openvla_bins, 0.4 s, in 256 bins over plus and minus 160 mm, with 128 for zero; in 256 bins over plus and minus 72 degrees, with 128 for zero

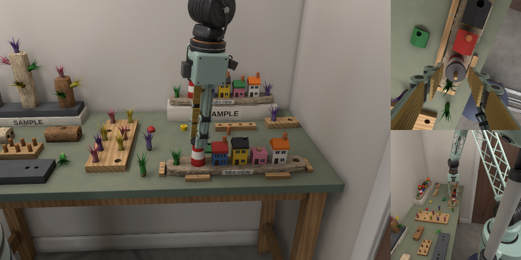R 10 13 889, -8 89 44, 22 45 -87, 54. Base. Camera 544, -1 -89 -46

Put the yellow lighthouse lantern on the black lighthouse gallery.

128 116 123 128 128 128 73 128 128 128
